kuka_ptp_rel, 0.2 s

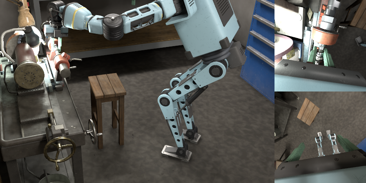R joints 121 6 -69 109 -82 110 -76, 364 25 995, 0 0 -100, 0 -100 0, 110. L joints 96 58 -52 67 64 -98 -43, 575 557 852, 4 12 -99, -71 -70 -11, 23. Torso joints 352. Camera -466 1861 1615, 34 -78 -53, -91 -42 3

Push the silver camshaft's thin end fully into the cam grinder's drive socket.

R: PTP_REL {A1 0.17, A2 -0.20, A3 0.05, A4 -0.02, A5 0.11, A6 0.08, A7 0.22}
L: PTP_REL {A1 0.85, A2 1.40, A3 -2.00, A4 -0.22, A5 2.53, A6 0.93, A7 -0.17}
L: GRIP(0.0)
